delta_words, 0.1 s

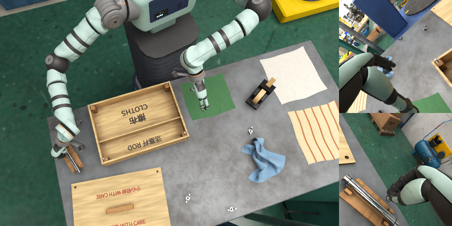R -455 1141 177, 0 100 0, -81 0 -59, 0, tips 13 36 105, 18 46 106, 3 44 105. L 127 996 386, 0 100 0, -48 0 88, 81, tips 13 10 103, 18 -89 104, 3 -90 105. Base. Camera 2091, 1 95 31, 100 -1 0

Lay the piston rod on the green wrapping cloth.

R down 5 open 20t500484500i500513500m500513500 L right 0 B500500500
